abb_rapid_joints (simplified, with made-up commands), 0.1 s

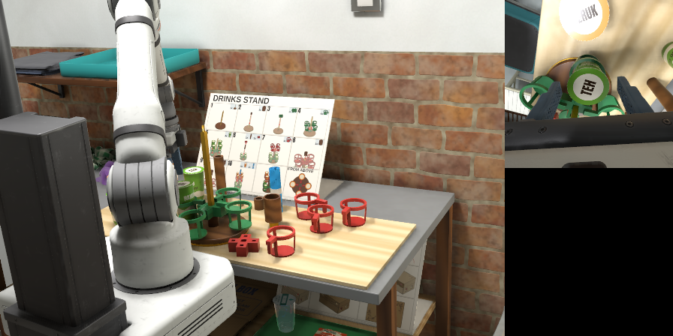R joints -37 33 105 -6 44 104, 486 298 154, 2 -8 -100, 89 45 -2, 75. Torso joints 538. Camera -749 -794 714, 78 54 -32, 54 -84 -8
MoveAbsJ [-36.8,32.8,104.7,-5.9,44.4,104.0], v10, fine, tool0;
g_MoveTo 74.9;
Set_torso [538.0];

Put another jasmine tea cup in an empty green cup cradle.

MoveAbsJ [-42.1,34.2,101.0,-3.6,46.2,102.1], v300, fine, tool0;
